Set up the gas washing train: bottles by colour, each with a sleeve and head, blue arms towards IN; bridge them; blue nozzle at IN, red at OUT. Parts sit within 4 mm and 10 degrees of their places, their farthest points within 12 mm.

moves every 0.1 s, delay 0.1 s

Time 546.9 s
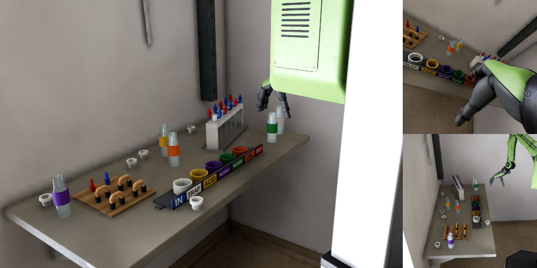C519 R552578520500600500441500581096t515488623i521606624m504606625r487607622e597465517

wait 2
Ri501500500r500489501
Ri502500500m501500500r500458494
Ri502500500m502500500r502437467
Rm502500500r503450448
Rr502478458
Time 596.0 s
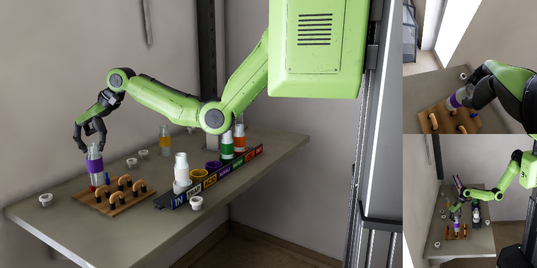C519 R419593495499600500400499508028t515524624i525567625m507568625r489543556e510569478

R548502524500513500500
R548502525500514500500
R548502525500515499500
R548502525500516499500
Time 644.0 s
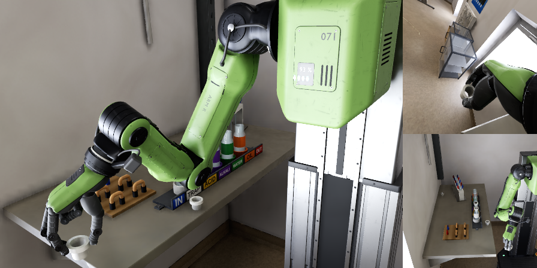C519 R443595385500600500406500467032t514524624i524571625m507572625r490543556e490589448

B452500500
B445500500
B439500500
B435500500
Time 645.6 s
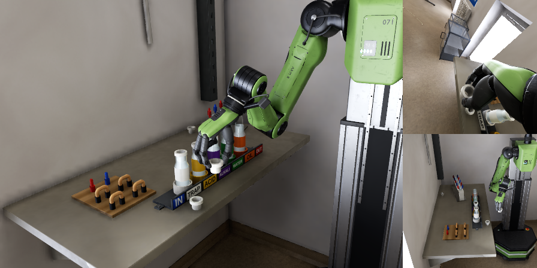C519 R509595468500600500406500467032t516524624i524571625m506572625r490543556e557589533

B470500500
R499501498500500500500 B478500500
B487500500
B495500499
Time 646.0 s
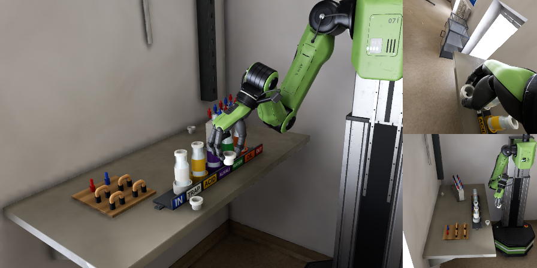C519 R516595478500600500406500467032t516524624i524571625m506572625r490543556e563589541

B500500491
B501500476
R500500501 B501500460
B500500447
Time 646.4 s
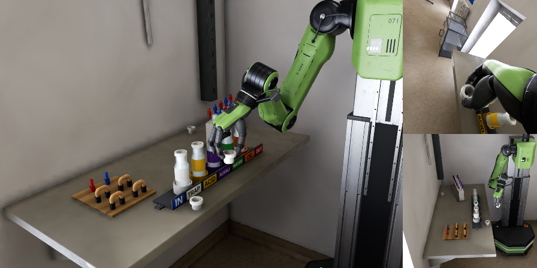C519 R514595483500600500404500471032t516524624i524571625m506572625r490543556e564589546

B500500437
B499500430
R500500500t500521494i498489497m500489497 B500500426
B500500425
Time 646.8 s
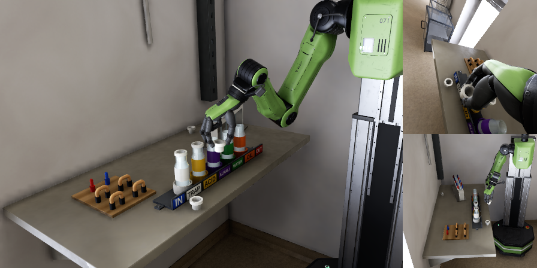C519 R509595508500600500401500489032t516524624i524571625m506572625r490543556e570589561

B500500427
B500500433
B500500443
B500500454
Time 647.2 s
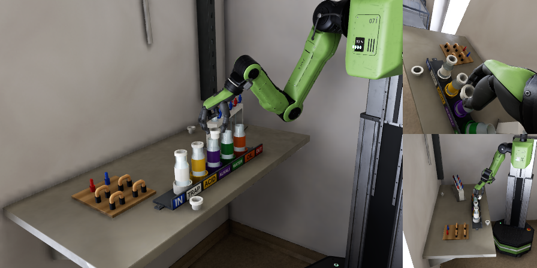C519 R508595536500600500400500510032t514524624i524571625m506572625r490543556e578589575

B500500467
B500500482
R499499499
hold
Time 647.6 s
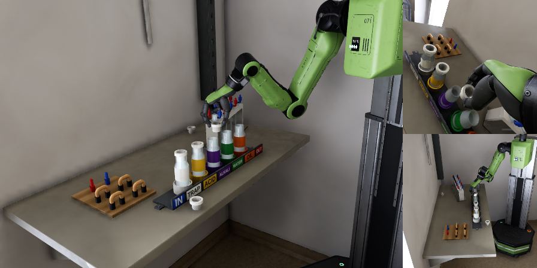C519 R509595547500600500402500518032t514524624i524571625m506572625r490543556e582589579

hold
R500500500
hold
hold
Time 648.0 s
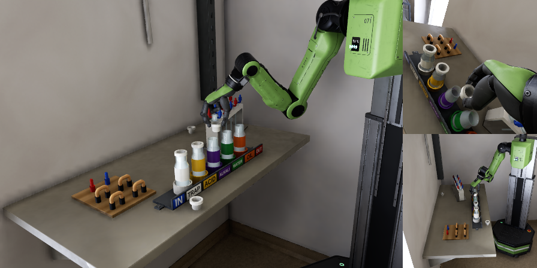C519 R509595547500600500402500518032t514524624i524571625m506572625r490543556e581589579

R496502495500498500500
R492503490500495500500
R491504488500494500500
R492504490500495500500t503521494
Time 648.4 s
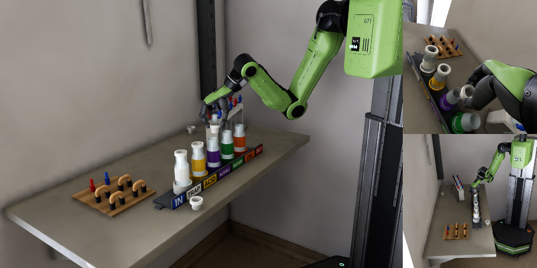C519 R507596544500600500401500513032t514524624i524571625m506572625r490543556e580590575

R496502494
R499500498
hold
hold
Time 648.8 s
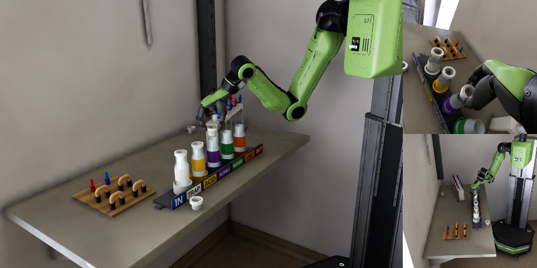C519 R505596542500600500400500510032t516524624i524571625m506572625r490543556e580590574

hold
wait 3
R501507500500500499500t501525492i499487497m500487496
R501513500t501526492
R501514500500499499500i498486496
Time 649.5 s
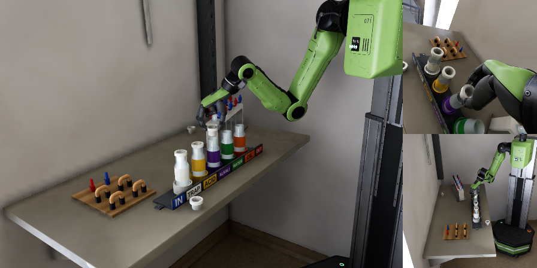C519 R506598542501600500401501510032t515524624i524571625m506572625r490543556e581590574

R501512500
R500511500500499500500m500486495
R500512500500499500500t503527491
R501512500
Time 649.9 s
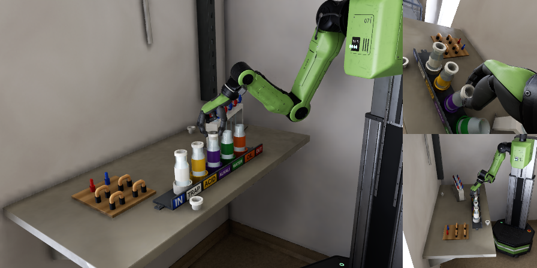C519 R506603542501600500400501509032t515524624i524570625m506571625r490543556e584591575

R501512501500499500500
R500508501
hold
hold
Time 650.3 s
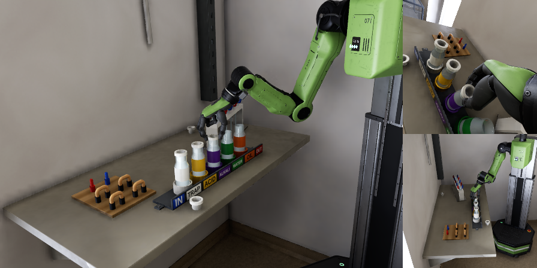C519 R506605542500600500400500507032t515524624i524570625m506571625r490543556e585591575

R500503500t501514497i499493499m500493499
R500501501t500501500i500500501m500500501
R500501501t500499500i500502500m500501500
R500501500t500498500i500502500m500502500
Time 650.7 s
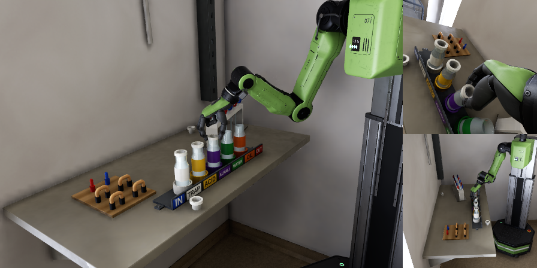C519 R506605542500600500400500508033t515523624i524571625m506572626r490543556e585591575

Rt500497499i500503499m500503499
Rt500494500i500505500m500505500r500499502
Rr500498506
R500498500i500502500m500502500r500497507
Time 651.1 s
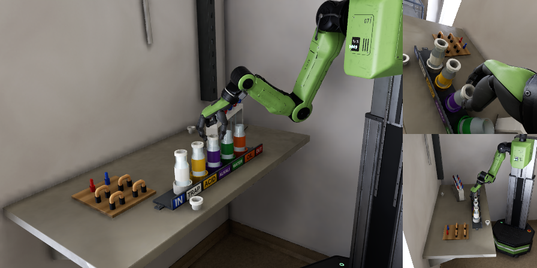C519 R506606542501600500400501508041t515519624i524575625m506576625r490543556e585591575

R500488500500501500500t500499500r500498506
R501479498t500497500i500503500m500503500r500499504
R502478490500497501500r500500503
R503484481500491500500
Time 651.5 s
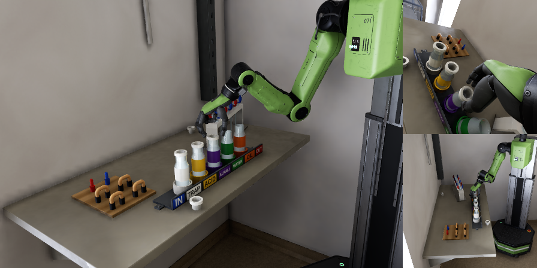C519 R506601542501600500400501509047t515516624i524577625m506578625r490540564e583591574

R504492471500486500500
R504500464500483500500
R504505460500481500500
R502508459500481500500
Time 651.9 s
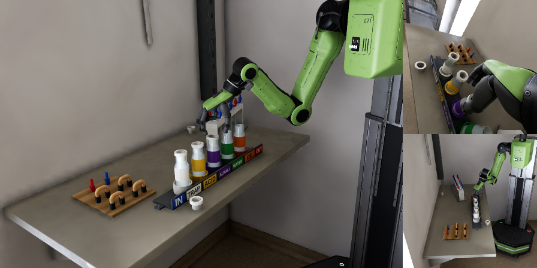C519 R508597531500600500400500491052t515513624i524580625m506581625r490540566e582592564

R496512459500482500500
R490517459500484500500
R484522457500485500500
R481525455499486500500
